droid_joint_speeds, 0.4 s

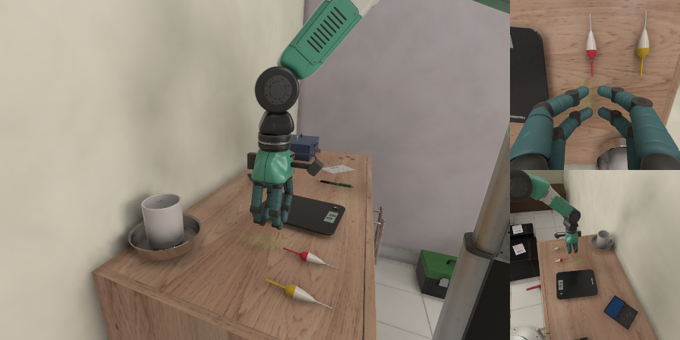R joints 57 66 75 -2 40 -66, 378 -493 83, -2 0 -100, 98 17 -2, 11, tips 18 -16 145, 18 12 145, -18 12 145, -18 -11 145. Torso joints 966. Camera 771 -276 337, -79 -53 -31, -56 83 1

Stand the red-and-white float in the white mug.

[0.03, 0.02, 0.05, 0.08, 0.00, -0.09, 0.86, 0.000, -0.015, 0.008, 0.000, 0.029, 0.010, 0.000, 0.027, 0.010, 0.000, -0.028, 0.010, 0.000]
